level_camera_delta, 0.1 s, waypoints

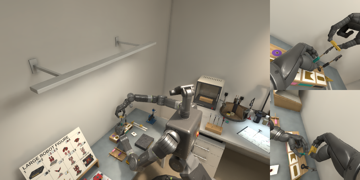R -135 1013 1298, -1 100 0, -98 -1 -22, 22, tips 16 29 124, 24 66 125, 6 66 125, -10 41 59, -21 41 53. L -129 1112 1288, 30 15 94, 95 2 -31, 22, tips 15 -29 125, 24 -66 126, 7 -65 126, -10 -40 66, -21 -39 60. Base. Camera 1961, 0 48 87, 100 0 0

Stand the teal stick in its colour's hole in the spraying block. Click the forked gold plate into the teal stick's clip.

R500504500499500499486t501505499i500497499m500497499r500500500l500500500 L500500499500500500501t500500500i500499500m500499500r500500499l500500500 B500501500
